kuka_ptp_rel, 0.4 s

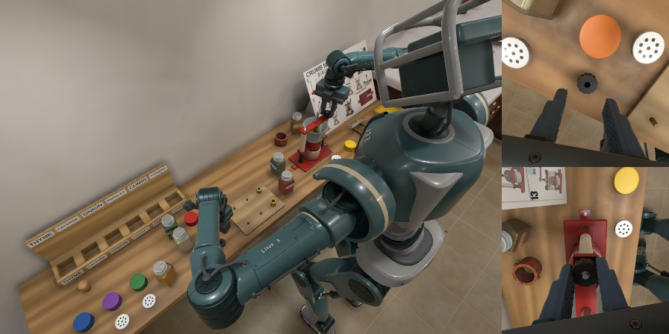R joints 87 49 -82 115 -89 96 143, 407 -187 202, 0 0 -100, -98 -22 0, 25. L joints 86 88 -109 119 -102 71 49, 325 404 69, 0 1 -100, 27 -96 -1, 41. Torso joints 413. Base. Camera -94 574 905, 52 -39 -76, -64 -77 -4

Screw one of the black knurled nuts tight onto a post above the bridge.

R: PTP_REL {A1 0.00, A2 -0.03, A3 0.01, A4 -0.03, A5 0.03, A6 0.01, A7 -0.23}
R: GRIP(40.3)
